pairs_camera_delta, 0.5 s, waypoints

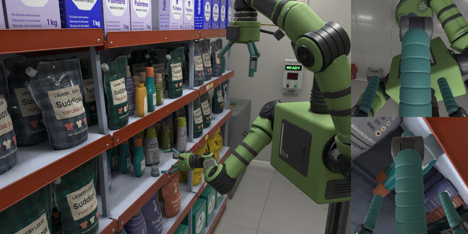R -48 225 1535, -86 12 49, 17 98 6, 102. L 193 -124 910, 0 96 28, -20 -27 94, 102. Camera 710, 0 -96 -27

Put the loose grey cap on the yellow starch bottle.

R: position x=-5 y=+8 z=+3 rotation rx=+6.4 ry=-7.8 rz=-2.4 grip=+1 | L: position x=+0 y=+0 z=+0
